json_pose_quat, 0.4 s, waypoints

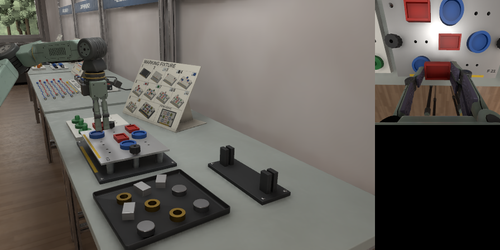R 586 -31 982, 1 1 -100, -17 -99 -1, 55. Base. Camera 179 -1015 1305, 59 74 -31, 78 -63 0
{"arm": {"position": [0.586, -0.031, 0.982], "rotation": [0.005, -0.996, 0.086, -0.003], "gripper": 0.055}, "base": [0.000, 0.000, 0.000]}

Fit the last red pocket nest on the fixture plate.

{"arm": {"position": [0.576, -0.059, 0.954], "rotation": [0.000, -0.996, 0.087, -0.003], "gripper": 0.044}}
